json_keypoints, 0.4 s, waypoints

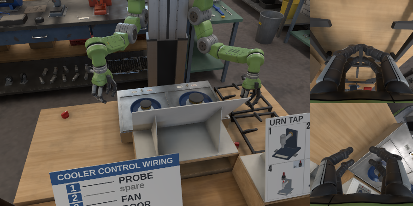R 492 -348 189, 0 0 -100, -81 59 0, 38, tips 18 -27 147, 18 27 146, -18 27 146, -18 -27 147. L 429 410 49, 27 4 -96, -15 99 -1, 0, tips 18 3 144, 18 -2 145, -18 -10 146, -18 7 146. Base. Camera 1332 -156 880, -75 4 -66, 6 100 -1
{"right": {"points": [491.4, -348.2, 309.2, 515.4, -365.0, 189.3, 468.6, -331.2, 189.1], "thumb": [18.1, -26.7, 146.8], "index": [18.4, 27.1, 146.4], "middle": [-18.4, 26.8, 146.2], "ring": [-18.4, -27.2, 146.7]}, "left": {"points": [396.2, 405.2, 164.5, 427.1, 419.4, 49.0, 430.1, 399.6, 49.1], "thumb": [18.4, 3.4, 144.3], "index": [18.4, -1.9, 144.6], "middle": [-18.4, -9.5, 145.7], "ring": [-18.4, 7.5, 145.6]}, "base": [0.0, 0.0, 0.000]}

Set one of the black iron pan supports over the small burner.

{"right": {"points": [473.4, -412.5, 276.9, 497.2, -429.7, 157.0, 450.3, -395.2, 156.9], "thumb": [18.2, -26.7, 146.8], "index": [18.4, 27.4, 146.5], "middle": [-18.4, 27.3, 145.9], "ring": [-18.4, -27.1, 146.9]}, "left": {"points": [399.3, 397.9, 218.3, 428.1, 413.0, 102.3, 431.7, 392.9, 102.4], "thumb": [18.3, -19.4, 129.5], "index": [18.4, 30.8, 119.7], "middle": [-18.4, 30.5, 118.7], "ring": [-18.4, -31.6, 118.6]}, "base": [0.0, -0.2, 0.000]}
